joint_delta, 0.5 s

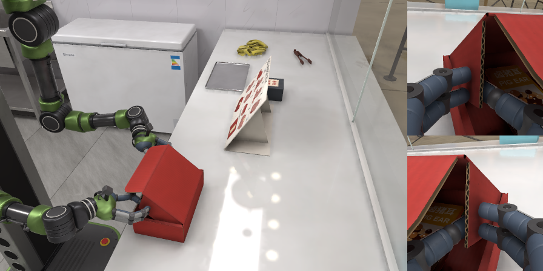R joints 10 -11 111 76 -74 25, 559 -128 919, 90 35 -27, 36 -93 -4, 1, tips 0 -8 143, 12 11 145, -12 10 145. L joints 6 -11 111 76 -72 25, 559 104 915, 89 -37 -26, -37 -93 4, 0, tips 0 6 143, 12 -11 146, -12 -12 144. Torso joints 586. Base. Camera 887 -710 1661, -19 78 -60, 97 23 -1

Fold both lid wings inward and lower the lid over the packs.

R498500492498501496499t500508496i500492497m500496498 L506490502500490494510t500506500i500495500m500494500 B500500500
